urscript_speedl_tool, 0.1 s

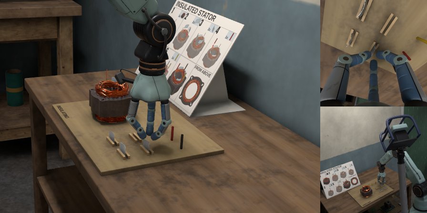R 0 488 1053, 0 100 0, 90 0 44, 13, tips 0 -15 146, 12 8 147, -13 7 146. Base. Camera 1349, 2 37 93, 100 -5 0

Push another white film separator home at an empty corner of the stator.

speedl(in_tool([0.000, 0.000, 0.030, 0.00, 0.00, 0.00]), a=5)
rq_move(233)
set_thumb([0.000, 0.000, 0.000])
set_index([0.000, 0.000, 0.000])
set_middle([0.000, 0.000, 0.000])
set_base([0.000, 0.000, 0.00])
